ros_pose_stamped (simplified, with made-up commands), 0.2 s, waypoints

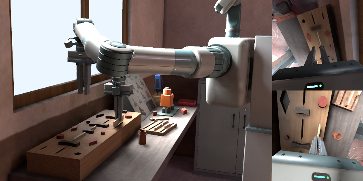R 521 204 123, 1 -4 -100, -97 -24 0, 6. L 521 461 288, 0 0 -100, 100 10 0, 21. Base. Camera -373 1515 528, 51 -84 -17, -85 -52 2
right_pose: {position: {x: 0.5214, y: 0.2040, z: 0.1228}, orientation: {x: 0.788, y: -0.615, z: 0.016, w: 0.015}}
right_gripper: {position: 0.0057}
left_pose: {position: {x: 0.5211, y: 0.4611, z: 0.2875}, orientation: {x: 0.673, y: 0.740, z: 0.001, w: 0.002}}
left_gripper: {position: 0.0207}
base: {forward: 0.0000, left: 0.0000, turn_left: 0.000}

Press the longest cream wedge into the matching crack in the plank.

right_pose: {position: {x: 0.5201, y: 0.2068, z: 0.1146}, orientation: {x: 0.788, y: -0.615, z: 0.015, w: 0.013}}
right_gripper: {position: 0.0000}
left_pose: {position: {x: 0.5212, y: 0.4611, z: 0.2874}, orientation: {x: 0.673, y: 0.740, z: 0.002, w: 0.001}}
base: {forward: 0.0000, left: 0.0001, turn_left: 0.000}
